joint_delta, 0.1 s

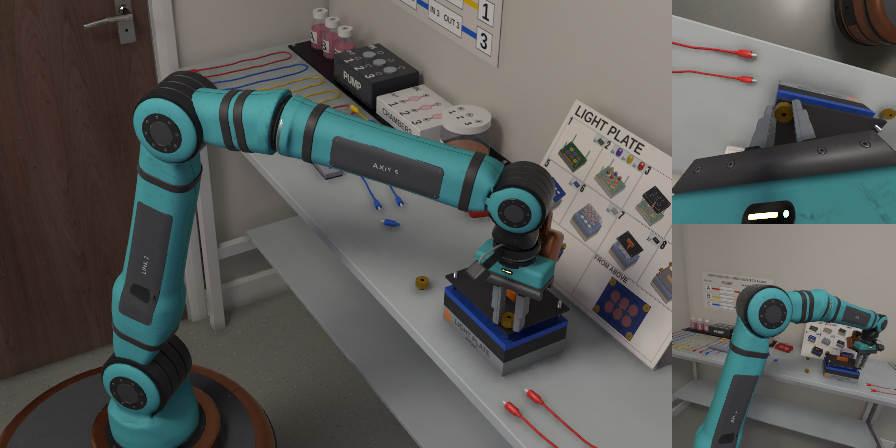R joints 43 9 89 0 82 -76, 565 -471 111, 0 0 -100, -55 84 0, 24. Base. Camera -117 -1504 1110, 30 77 -56, 93 -37 -2

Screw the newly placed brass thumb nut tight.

R500500500501499815476 B500500500
